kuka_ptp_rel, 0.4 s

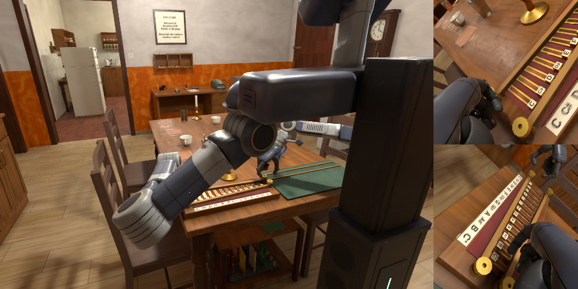R joints 42 60 -88 86 90 -69 -59, 441 -71 844, 0 -1 -100, -10 99 -1, 40, tips 15 8 120, 15 83 117, 7 44 75, -10 40 66, -22 39 60. L joints 99 62 -107 109 63 -47 -8, 406 320 833, 1 0 -100, -93 37 0, 27, tips 16 -18 107, 16 -76 108, 6 -44 75, -10 -40 66, -21 -39 60. Torso joints 574. Base. Camera -413 464 1375, 88 -30 -36, -33 -94 -1

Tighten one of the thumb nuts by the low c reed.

R: PTP_REL {A1 -13.18, A2 4.02, A3 1.00, A4 -13.99, A5 9.48, A6 -17.42, A7 -33.48}
R: GRIP(27.1)
R: SET_thumb({thumb_x 1.1, thumb_y 7.0, thumb_z -6.5})
R: SET_index({index_x 1.1, index_y -8.3, index_z -7.2})
L: PTP_REL {A1 0.73, A2 -1.21, A3 -1.98, A4 0.64, A5 -2.27, A6 0.80, A7 0.39}
L: GRIP(20.7)
L: SET_thumb({thumb_x 0.1, thumb_y -2.8, thumb_z -0.7})
L: SET_index({index_x -0.1, index_y 1.8, index_z -1.5})
L: SET_middle({middle_x 0.5, middle_y 0.0, middle_z -1.1})
L: SET_ring({ring_x 0.0, ring_y 0.0, ring_z -1.0})
L: SET_little({little_x -0.2, little_y -1.1, little_z -0.5})
